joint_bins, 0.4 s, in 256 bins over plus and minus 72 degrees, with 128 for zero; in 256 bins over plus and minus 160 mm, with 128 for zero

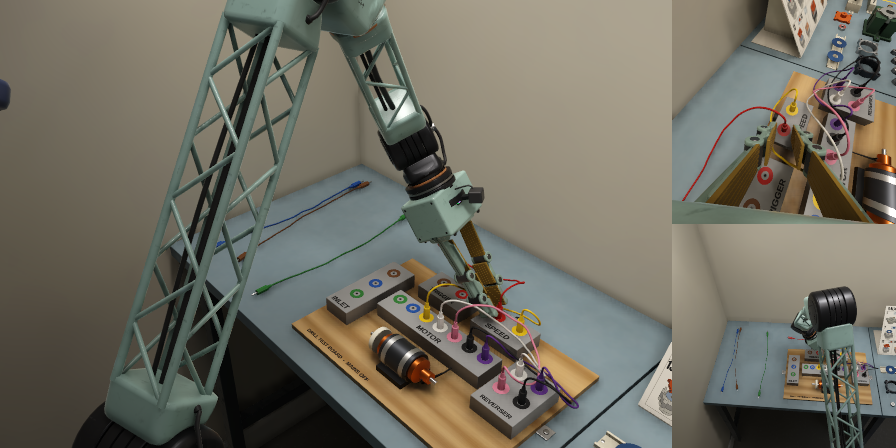R joints 72 31 117 -50 45 133, 55 -680 77, -52 -15 -84, -26 97 -1, 30. Torso joints 28. Camera -551 133 897, 67 -51 -55, -62 -78 -4

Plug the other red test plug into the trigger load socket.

125 118 124 148 129 114 44 128
